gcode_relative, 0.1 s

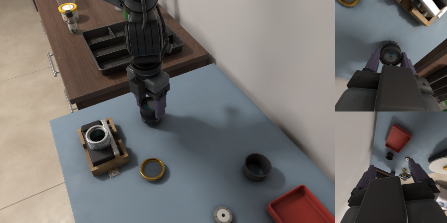R 529 -172 217, 7 53 -85, -78 -50 -37, 94. L 368 307 53, 0 0 -100, -38 93 0, 57. Base. Camera 212 -117 552, 28 59 -76, 89 -45 -1

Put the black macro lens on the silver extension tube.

T2 G91 G1 X-3.4 Y-1.3 Z17.6 A0.0 B0.0 C8.2 S47.5
